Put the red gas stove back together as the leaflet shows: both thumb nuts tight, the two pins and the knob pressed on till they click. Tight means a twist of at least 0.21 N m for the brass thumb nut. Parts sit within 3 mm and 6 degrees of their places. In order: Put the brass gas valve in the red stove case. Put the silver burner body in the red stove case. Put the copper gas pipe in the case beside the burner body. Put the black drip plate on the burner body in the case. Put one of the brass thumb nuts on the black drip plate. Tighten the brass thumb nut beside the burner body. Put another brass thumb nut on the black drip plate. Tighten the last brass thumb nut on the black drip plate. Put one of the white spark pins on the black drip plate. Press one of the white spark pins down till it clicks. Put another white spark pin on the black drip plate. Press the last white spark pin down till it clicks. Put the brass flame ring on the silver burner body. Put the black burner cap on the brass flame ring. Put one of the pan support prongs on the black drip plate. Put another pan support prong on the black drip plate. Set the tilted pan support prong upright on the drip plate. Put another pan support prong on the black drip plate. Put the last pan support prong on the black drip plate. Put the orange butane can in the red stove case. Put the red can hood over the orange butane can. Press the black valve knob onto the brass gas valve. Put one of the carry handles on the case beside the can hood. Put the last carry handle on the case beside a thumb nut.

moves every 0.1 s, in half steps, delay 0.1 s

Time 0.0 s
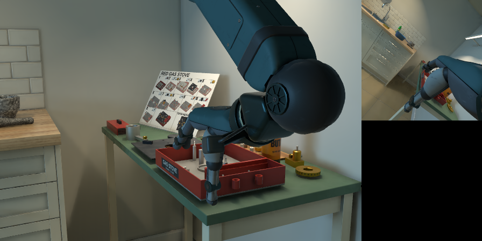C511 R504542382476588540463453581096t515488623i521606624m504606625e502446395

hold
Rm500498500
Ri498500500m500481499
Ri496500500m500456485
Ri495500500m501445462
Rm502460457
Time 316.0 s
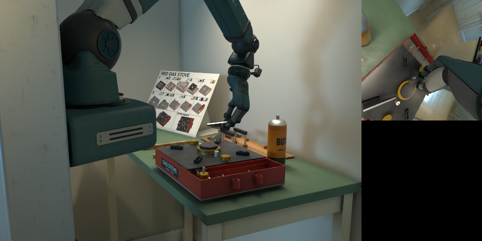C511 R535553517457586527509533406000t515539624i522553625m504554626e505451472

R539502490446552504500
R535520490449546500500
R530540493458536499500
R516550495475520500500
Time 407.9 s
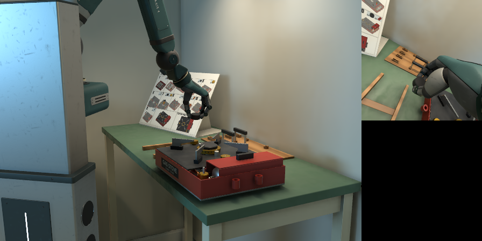C511 R513557574495598519597500526025t516526624i521566625m504567625e458425536

R538500390498528499500
R532502388498528499500
R527502385498526499500
R518502384498526499500
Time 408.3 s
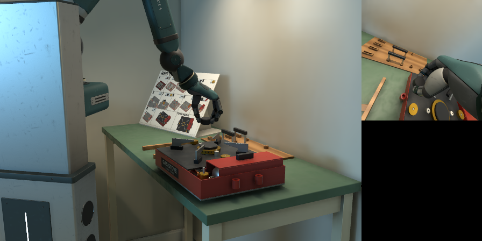C511 R520557551499598520600500506025t516526624i521566625m504567625e461424526

R512500384498528499500
R506500382498528499500
R498502382498528499500
R492502382497528501500
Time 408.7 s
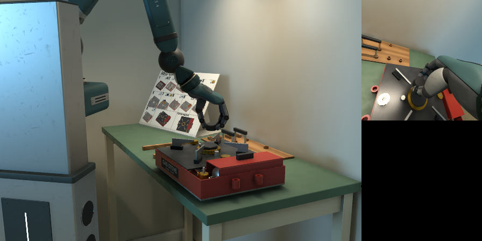C511 R522557528503598519599500485025t516526624i521566625m504567625e462423517

R485502384497528501500
R481500384498530499500
R477500383498530499500
R474502385497530501500
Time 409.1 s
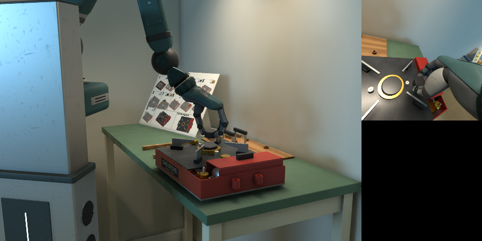C511 R519556504507598517593500464025t516526624i521566625m504567625e460422507

R474504386497528501500
R475520395497526501500
R477538409497522501500
R486546441498514499500
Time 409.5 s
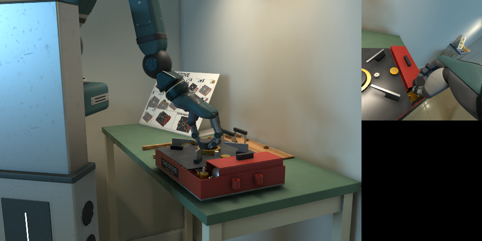C511 R514561480509598515583501444025t516526624i521566625m504567625e461424494

R493546470498506499500
R495530488
hold
hold
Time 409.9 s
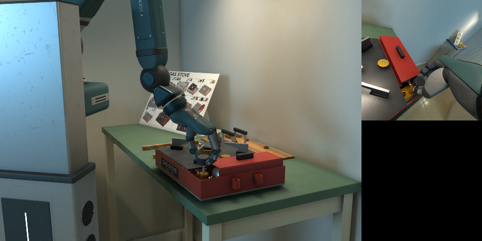C511 R513567477510599514581500442025t516526624i521566625m504567625e466429490

hold
R503508499497498501500
R503516499497494503500
R502520501
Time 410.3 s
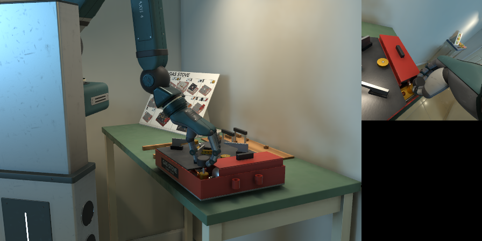C511 R513568476509599513582500443025t516526624i521566625m504567625e467430490

R500518500
R500512500
hold
hold
